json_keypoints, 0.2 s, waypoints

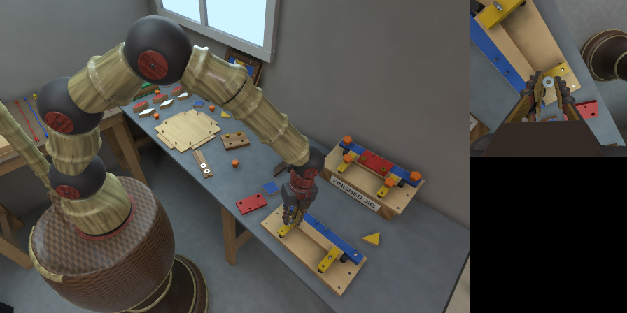R 440 -435 88, 1 0 -100, -82 57 -1, 21. Base. Camera 3 -594 820, 51 48 -71, 68 -74 -1
{"arm": {"points": [439.1, -434.4, 208.5, 457.0, -446.4, 88.6, 422.9, -422.7, 88.4]}, "base": [0.0, 0.0, 0.000]}

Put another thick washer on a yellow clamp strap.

{"arm": {"points": [439.4, -432.6, 208.5, 453.3, -441.6, 88.6, 427.0, -423.4, 88.5]}, "base": [0.0, 0.7, 0.000]}
